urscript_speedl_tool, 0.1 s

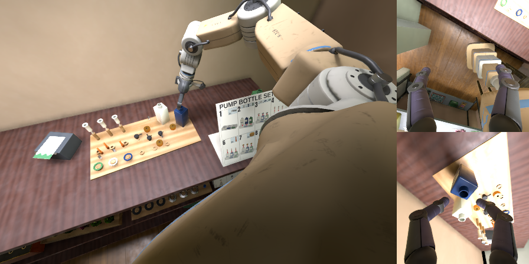R -86 504 553, -26 97 3, -14 0 -99, 53, tips 0 -35 146, 0 34 147. L -460 187 -80, 0 100 0, 67 0 74, 126, tips 0 75 146, 0 -74 147. Base. Head -48 53. Camera 1467, 0 80 60, 100 0 0

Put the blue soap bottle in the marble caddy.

speedl(in_tool([0.004, 0.003, 0.024, 0.00, 0.00, 0.00]), a=5) # right
rq_move(151) # right
set_thumb([0.000, 0.031, 0.003]) # right
set_index([0.000, -0.029, 0.000]) # right
speedl(in_tool([0.000, 0.000, 0.000, 0.00, 0.00, 0.00]), a=5) # left
rq_move(0) # left
set_thumb([0.000, 0.000, 0.000]) # left
set_index([0.000, 0.000, 0.000]) # left
set_base([0.000, 0.000, 0.00])
set_head([0.00, 0.00])
